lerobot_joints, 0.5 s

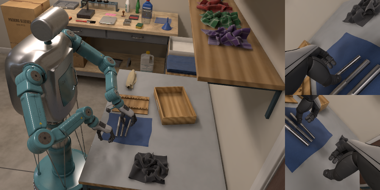R joints 43 53 -75 127 15 -73 73, 396 -185 879, 0 0 -100, 100 7 0, 32, tips 15 24 125, 21 70 125, 4 70 126. L joints 59 13 -87 87 18 -74 80, 492 4 845, 0 0 -100, -100 4 0, 32, tips 15 -24 124, 21 -71 126, 4 -70 125. Torso joints 366. Base. Camera 673 -1177 1960, -7 80 -59, 99 13 6
{"right_j1.pos": 43.3, "right_j2.pos": 52.6, "right_j3.pos": -74.6, "right_j4.pos": 126.9, "right_j5.pos": 14.8, "right_j6.pos": -73.4, "right_j7.pos": 73.4, "right_grip.pos": 33, "right_thumb_x.pos": 15.3, "right_thumb_y.pos": 23.7, "right_thumb_z.pos": 124.5, "right_index_x.pos": 21.0, "right_index_y.pos": 70.0, "right_index_z.pos": 125.4, "right_middle_x.pos": 4.2, "right_middle_y.pos": 70.4, "right_middle_z.pos": 125.6, "left_j1.pos": 58.7, "left_j2.pos": 13.1, "left_j3.pos": -86.9, "left_j4.pos": 86.8, "left_j5.pos": 18.1, "left_j6.pos": -74.2, "left_j7.pos": 80.3, "left_grip.pos": 33, "left_thumb_x.pos": 15.0, "left_thumb_y.pos": -23.8, "left_thumb_z.pos": 124.2, "left_index_x.pos": 20.8, "left_index_y.pos": -70.6, "left_index_z.pos": 125.7, "left_middle_x.pos": 4.3, "left_middle_y.pos": -70.1, "left_middle_z.pos": 125.4, "t1.pos": 365.8, "forward.pos": 0.0, "left.pos": 0.0, "turn_left.pos": 0.0}

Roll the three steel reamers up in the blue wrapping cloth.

{"right_j1.pos": 41.6, "right_j2.pos": 46.4, "right_j3.pos": -75.9, "right_j4.pos": 125.7, "right_j5.pos": 10.8, "right_j6.pos": -77.8, "right_j7.pos": 75.0, "right_grip.pos": 33, "right_thumb_x.pos": 15.5, "right_thumb_y.pos": 24.3, "right_thumb_z.pos": 124.6, "right_index_x.pos": 21.0, "right_index_y.pos": 69.6, "right_index_z.pos": 125.4, "right_middle_x.pos": 4.2, "right_middle_y.pos": 70.5, "right_middle_z.pos": 125.6, "left_j1.pos": 57.0, "left_j2.pos": 21.7, "left_j3.pos": -87.4, "left_j4.pos": 100.7, "left_j5.pos": 16.8, "left_j6.pos": -78.4, "left_j7.pos": 82.4, "left_grip.pos": 33, "left_thumb_x.pos": 15.1, "left_thumb_y.pos": -23.5, "left_thumb_z.pos": 124.2, "left_index_x.pos": 20.8, "left_index_y.pos": -70.7, "left_index_z.pos": 125.7, "left_middle_x.pos": 4.4, "left_middle_y.pos": -69.8, "left_middle_z.pos": 125.4, "t1.pos": 365.7, "forward.pos": 0.0, "left.pos": 0.2, "turn_left.pos": 0.0}
